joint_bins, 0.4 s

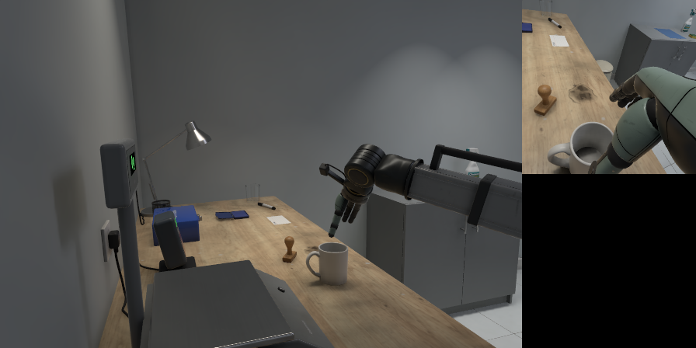R joints -35 102 90 90 -36 -72 82, 666 316 169, 29 23 -93, 77 -63 9, 96, tips 15 -12 123, 21 106 124, 4 106 125, -13 107 122. Torso joints 592. Camera -137 729 449, 96 -25 -16, -26 -97 -3

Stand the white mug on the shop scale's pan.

129 127 128 128 128 129 128 255 128 128 128 128 128 128 128 128 128 128 128 128 128
